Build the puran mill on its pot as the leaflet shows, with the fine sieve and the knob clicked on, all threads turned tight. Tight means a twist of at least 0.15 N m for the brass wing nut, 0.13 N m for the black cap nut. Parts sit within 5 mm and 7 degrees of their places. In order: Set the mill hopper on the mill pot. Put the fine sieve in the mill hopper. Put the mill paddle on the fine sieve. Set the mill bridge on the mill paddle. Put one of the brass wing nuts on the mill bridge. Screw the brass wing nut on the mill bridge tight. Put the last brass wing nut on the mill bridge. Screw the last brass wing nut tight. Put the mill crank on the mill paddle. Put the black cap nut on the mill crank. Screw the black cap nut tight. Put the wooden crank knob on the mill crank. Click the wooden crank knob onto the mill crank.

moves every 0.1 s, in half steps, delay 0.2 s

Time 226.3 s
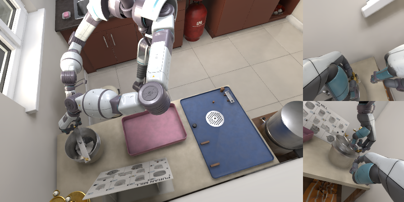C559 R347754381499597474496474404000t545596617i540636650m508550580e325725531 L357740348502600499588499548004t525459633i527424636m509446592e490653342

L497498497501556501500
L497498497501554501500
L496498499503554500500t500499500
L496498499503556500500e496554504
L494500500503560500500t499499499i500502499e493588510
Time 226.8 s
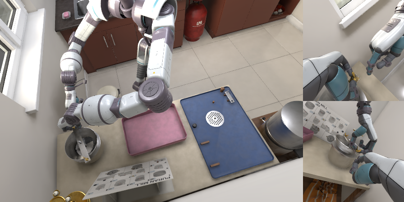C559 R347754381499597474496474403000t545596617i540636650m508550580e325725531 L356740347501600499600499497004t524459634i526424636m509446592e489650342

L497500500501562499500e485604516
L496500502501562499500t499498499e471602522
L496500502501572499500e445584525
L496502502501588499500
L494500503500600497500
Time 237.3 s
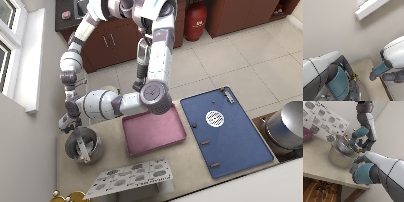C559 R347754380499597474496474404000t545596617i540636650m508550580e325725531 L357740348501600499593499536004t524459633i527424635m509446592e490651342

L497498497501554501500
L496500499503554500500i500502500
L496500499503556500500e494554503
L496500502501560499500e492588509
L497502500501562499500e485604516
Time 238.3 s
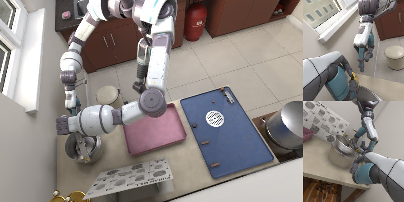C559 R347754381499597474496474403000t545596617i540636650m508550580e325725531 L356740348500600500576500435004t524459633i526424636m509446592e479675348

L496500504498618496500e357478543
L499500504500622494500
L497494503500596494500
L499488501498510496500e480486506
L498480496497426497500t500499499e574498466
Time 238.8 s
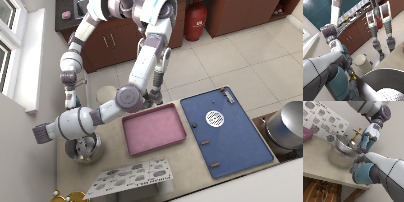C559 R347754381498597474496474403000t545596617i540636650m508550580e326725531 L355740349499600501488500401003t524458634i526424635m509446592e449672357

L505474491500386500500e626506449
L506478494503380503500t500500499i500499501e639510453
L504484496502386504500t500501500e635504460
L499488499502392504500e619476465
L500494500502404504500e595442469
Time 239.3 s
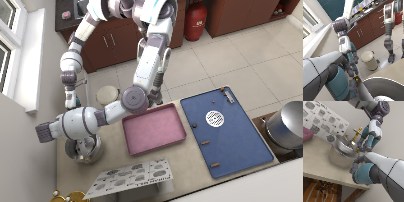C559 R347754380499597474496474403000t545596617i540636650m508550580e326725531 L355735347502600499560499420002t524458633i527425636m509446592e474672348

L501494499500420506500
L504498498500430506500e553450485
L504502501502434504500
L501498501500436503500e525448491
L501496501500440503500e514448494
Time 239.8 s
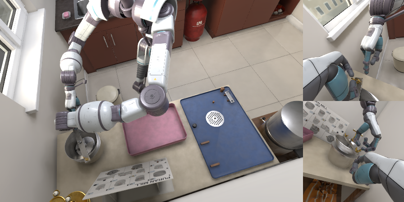C559 R347755381499597474496474403000t545596617i540636650m508550580e326725531 L356735347501600500596499472003t524458633i527425636m509446592e490659343

L501498501499442501500
L504502501500442500500
L501500501500436500500
L503498500499430501500e487512502
L501498501499426501500
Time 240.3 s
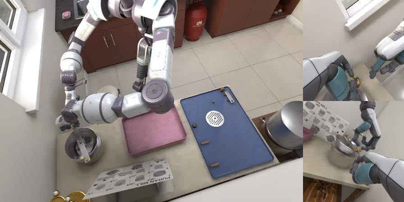C559 R347754381499597474496474403000t545596617i540636650m508550580e326725531 L356735347501600501597499525003t524458633i527425636m509446592e492653342

L500500503499418501500e459518505
L500502503499404499500
L499500504499390499500e411524518
L499498504499380499500
L500498506496390499500e393526531
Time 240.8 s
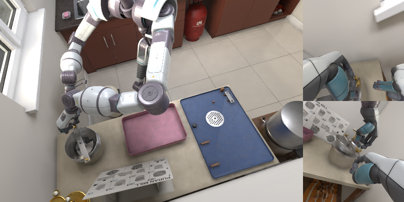C559 R347754381499597474496474403000t545596617i540636650m508550580e325725531 L357735347500600502555499583003t524458633i527425636m509446592e481659344

L502504507496434496500
L500500503498476496500
L503500500500496497500
hold
hold
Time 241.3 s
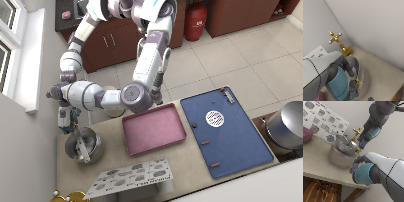C559 R347754381499597474496474403000t545596617i540636650m508550580e325725531 L357735348499600501497499600003t524458633i527425636m509446592e467662348

L503510503
L510522504
L513530504
L508526500499502499500
L501516499499534499500e528490491
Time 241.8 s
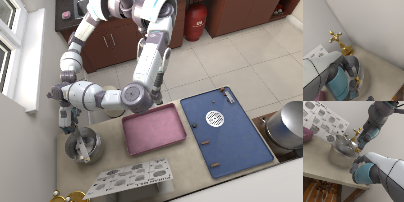C559 R347754381499597474496474403000t545596617i540636650m508550580e325725531 L358737349500600500497500600003t524458633i527425636m509446592e468664348

L497508497501580499500e569472477
L497502494501610499500e600464471
L500500494503618500500
L500498494501608501500e586470482
L498500496503594503500i500501499
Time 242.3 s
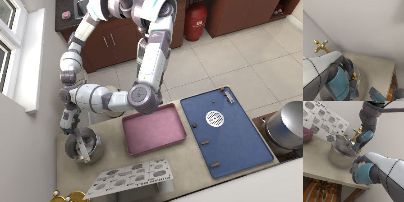C559 R347754381499597474496474403000t545596617i540636650m508550580e325725531 L358741348502600499550499587004t524459633i527424636m509446592e483659344

L499500499503582503500t499499500e538460492
L499500499504574501500e518452495
L499498499501566501500
L497498500501560501500i500502499
L497500500501556501500
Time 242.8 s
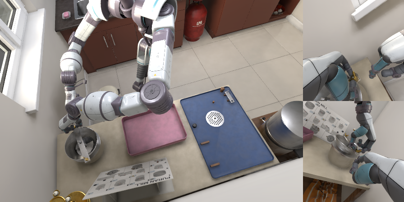C559 R347754381499597474496474403000t545596617i540636650m508550580e326725531 L357740347502600499596499528004t524459633i526424635m509446592e491649342

L496498499503554500500i500503499
L496500499503554500500e496546502
L496500502501558499500t500498500e496582507
L497502503500560500500e490602513
L496500502500562500500e476598519
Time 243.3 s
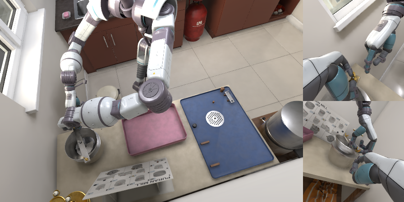C559 R347755381499597474496474403000t545596617i540636650m508550580e325725531 L356740348501600500597499475003t524459634i527425635m509446592e489657343

L497502500501568499500e454590525
L497502500500584497500t500499499
L496502502500596497500
L497502503498608496500
L497502503498614496500e361484539
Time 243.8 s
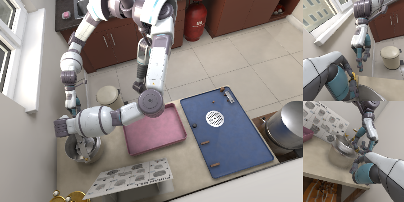C559 R347754381498597474496474403000t545596617i540636650m508550580e325725531 L356740348499600500567500426003t524458634i526425635m509446592e476675348

L497500503498620496500
L499498501497614494500
L500490500497538494500e450480518
L498482496496446496500i500502500e550494476
L504478490497392497500t499500499i500501500e616504451
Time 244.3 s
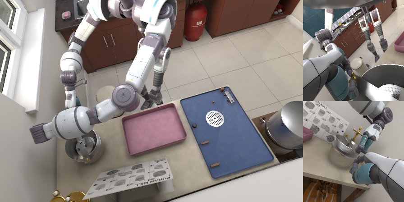C559 R347754381499597474496474403000t545596617i540636650m508550580e326725531 L355740349499600501478501402003t524458633i527425635m509446592e449671357

L507476490499380501500t500501500i500499501e637508451
L506482494500384503500e638504457
L500486497499388504500i500499500e628484464
L499494499499400504500e603448468
L501494499500416506500e577434474
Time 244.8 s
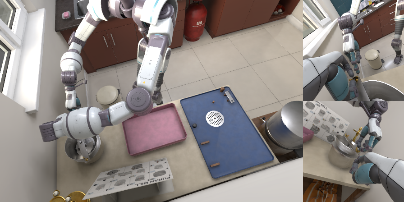C559 R347754380499597474496474404000t545596617i540636650m508550580e325725531 L356735348502600500562499422003t524458633i527426636m509446592e478671347

L504496496500428506500
L506502500502432504500
L503498500500436503500e531454491
L503496500499438504500e518442492
L501498501497440503500
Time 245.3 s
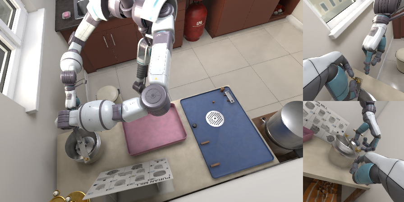C559 R347754381499597474496474403000t545596617i540636650m508550580e325725531 L356735347501600501598499480003t524459633i527425635m509446592e491658343

L501500501499440501500
L501502501500438500500
L503500500499432501500e492510500
L503498500499428501500
L501498501497422500500e465516505
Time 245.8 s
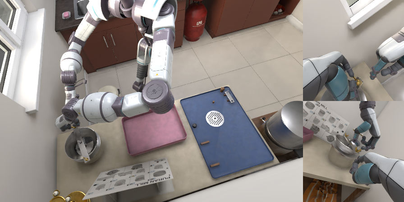C559 R347754381499597474496474403000t545596617i540636650m508550580e325725531 L357735347501600501592499539003t524459633i527425635m509446592e492654342

L500498503497408500500
L499500504497394500500e418522516
L500502506497384500500
L499498504496384499500e389526530
L500500506497420497500
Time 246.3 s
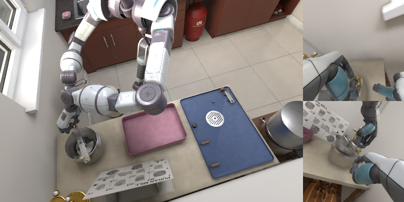C559 R347754381499597474496474403000t545596617i540636650m508550580e326725531 L357735347499600502542499591003t524459633i527425635m509446592e477660345

L500498503496464496500
L503500500
hold
hold
hold
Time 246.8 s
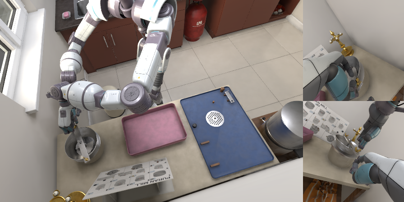C559 R347754381499597474496474403000t545596617i540636650m508550580e325725531 L357735348500600500497500600003t524459633i527425635m509446592e467662348

L506512503
L511524505
L510530504503500500500
L503524500501508501500
L497514497500542500500e536488488
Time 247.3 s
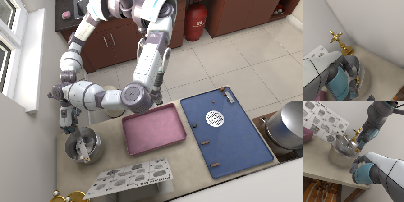C559 R347754381499597474496474403000t545596617i540636650m508550580e325725531 L359739349501600500497500600003t524459633i527425635m509446592e468665348

L497508497500580500500e569472477
L497500494501602499500e589464474
L498498496503608500500
L497498494501604501500e579472484
L497500494501598501500
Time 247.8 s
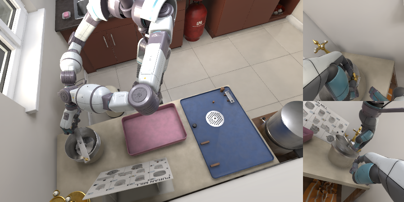C559 R347754381499597474496474404000t545596617i540636650m508550580e325725531 L358741348502600500550499587004t525459633i527425635m509446592e482660344

L496498496503586503500t499499500e538462492
L496500496503572503500e517456494
L496498496503562503500t499498500
L496500496501554501500
L496498496501534501500
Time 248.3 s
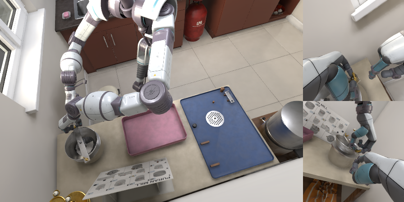C559 R347754381499597474496474403000t545596617i540636650m508550580e325725531 L357741348501600499596499530004t524459634i527425635m509446592e490650342

hold
hold
hold
L500502500i500502500
L500504500t500500499i501505500
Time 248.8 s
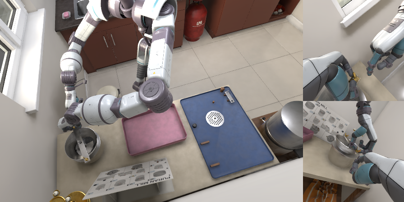C559 R347754381499597474496474403000t545596617i540636650m508550580e325725531 L356740347500600500600500510003t524459634i527425635m509446592e490649342

Li500502500
L500504500501504499500t501493497i501505497m500500499e494494500
L500504500501522499500t501487495i502509495m500501496e489484500
L499502499500540500500t501485494i502511494
L499502499500550500500t501485493i502513493m500500496
L499502499501554499500t502484492i502515492m500500496e494558506
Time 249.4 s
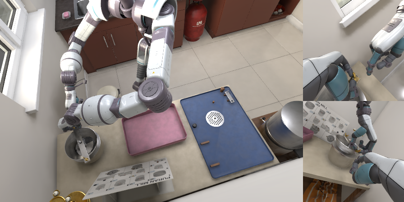C559 R347754381499597474496474403000t545596617i540636650m508550580e325725531 L356741348501600500600499500000t524457633i527427635m509446590e489648342

L496502499501560499500i503515492m500500496e490588510
L496502502500568500500m500500496e478606518
L497504503501572499500m500500496e461608524
L497504503501570499500
L497504503500566497500m500500497
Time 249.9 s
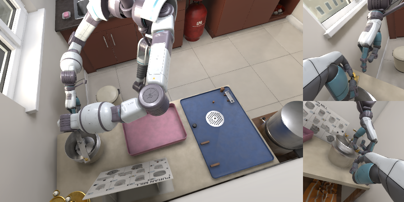C559 R347754380499597474496474403000t545596617i540636650m508550580e326725531 L356741348500600500584500445000t525457633i527427635m509446583e485668345

L499504501500564497500
L499504501500562497500i503515491m500499498
L499504501498562496500
L497504503498562496500
L497504503498548496500t497484492m500499499
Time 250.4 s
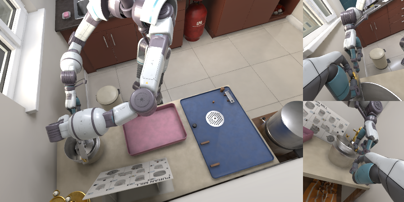C559 R347754381498597474496474403000t545596617i540636650m508550580e325725531 L356741348499600501543501410001t528457633i527427635m509445580e469674350

hold
hold
hold
hold
hold
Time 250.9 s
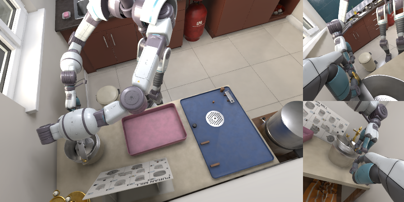C559 R347754381499597474496474403000t545596617i540636650m508550580e325725531 L356741348499600501524501403001t529457633i527427635m509444579e462673352

hold
hold
Lt495484492
hold
hold
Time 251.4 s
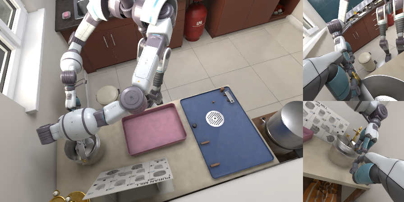C559 R347754381499597474496474403000t545596617i540636650m508550580e325725531 L356741348500600501524501403001t529457633i527427635m509444579e462673352

hold
L497502503499520499500
L497502503499538499500e452488515
L496502504500546497500t494485492i503516490
L494502503498544496500
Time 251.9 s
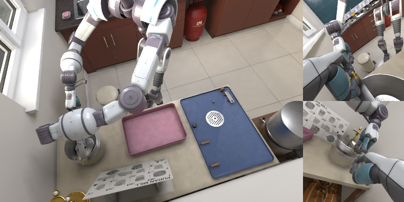C559 R347754381498597474496474403000t545596617i540636650m508550580e325725531 L356741349499600501513501401001t529457633i527426635m509444579e459673353

L497502503497530497500
hold
Lt496484492i503515491
hold
hold
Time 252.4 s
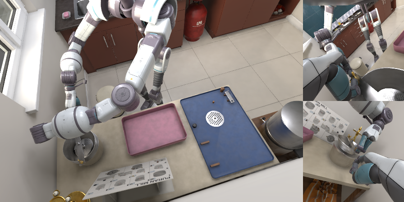C559 R347754381499597474496474403000t545596617i540636650m508550580e325725531 L356741349499600501494501400001t530457633i527426635m509444579e453671355

Lt498492496i502508496
L496502502t499500500i500501500
Lt500501500i500499500
Lt499501500
Li500499500
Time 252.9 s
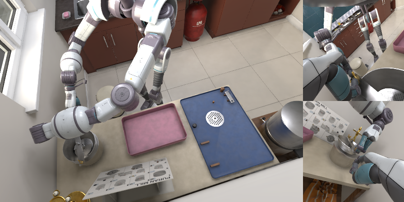C559 R347754381499597474496474403000t545596617i540636650m508550580e325725531 L356741349500600501493501400003t532458633i527426635m509444579e452671356

Lt498501500i500498500
Lt497505500i499494500m500500501
Lt494507501i499492500m500501506
Lt492507500i499493500m500502509
Lt491505500i499495501m500502509
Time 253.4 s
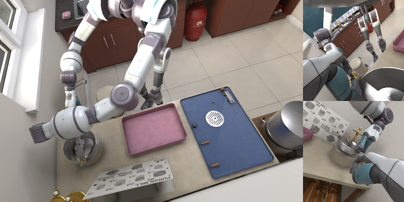C559 R347754381499597474496474403000t545596617i540636650m508550580e325725531 L356741349500600500493500400011t529464633i526420634m509445582e452671356

L497496500t492503500i500499501m500500507
L499488501t494501500i500502500m500499505
L499476501t497499500
L500466500t502498500
L500462500t504497500i500501500e500476494
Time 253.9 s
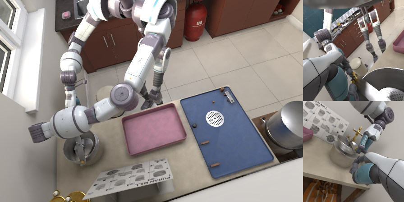C559 R347754381499597474496474403000t545596617i540636650m508550580e325725531 L355739349500600500492500400016t520468633i526418635m509446592e452670355

L501470499t504497500
L500482500
L500494500
Lm500500501
hold
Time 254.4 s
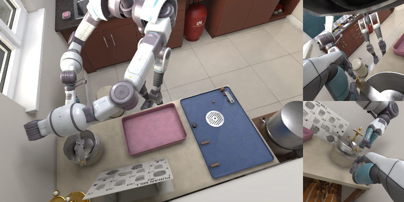C559 R347754381499597474496474403000t545596617i540636650m508550580e326725531 L355732349500600500492500400012t524465633i526419635m509446592e452667355

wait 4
L503500500
hold
hold
hold
L500484500t500502500i500498500
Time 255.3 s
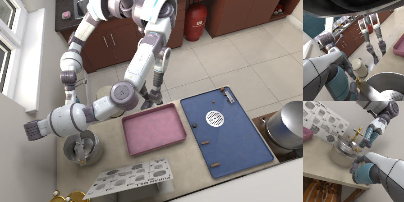C559 R347754381499597474496474403000t545596617i540636650m508550580e326725531 L356732349500600500492500400012t524464633i526419635m509446593e453667354

L506468500t500506500i499494500
L530446498500496500500t500507501i499494500
L561440497500490500500t500505500e580476463
L590444495501484501500i500498500e615478455
L609456496503480500500e635486457
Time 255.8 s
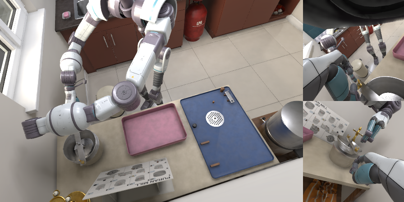C559 R346754381499597474496474404000t545596617i540636650m508550580e325725531 L363722349500600499497499400021t524471634i525413635m509446593e461663350

L617470496503476500500e643496465
L619478500503476500500e645498475
L620482501503476500500e647498485
L620484504503476500500e644496494
L622490506503476500500e644498502
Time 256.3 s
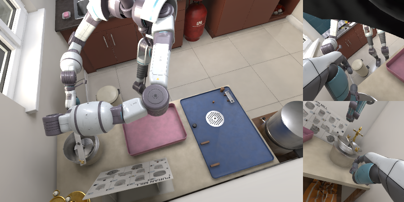C559 R347754380499597474496474404000t545596617i540636650m508550580e325725531 L389715348500600499514499401022t524471633i525412635m509446593e496660343

L622490506503476500500e643494512
L623496507503476500500e642494519
L622496508503476500500e639490528
L622498511501476499500
L619494511501476499500
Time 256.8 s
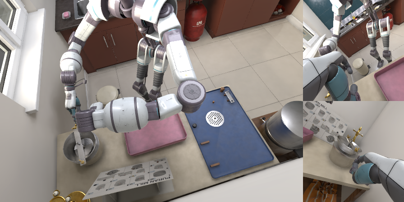C559 R347755381499597474496474403000t545596617i540636650m508550580e325725531 L423713351500600499537499407022t524471633i525412635m509446593e532659346

L621498513503476500500
L621502516503476500500
L621500516501476499500
L619500517501478499500e623468576
L619500517501478499500
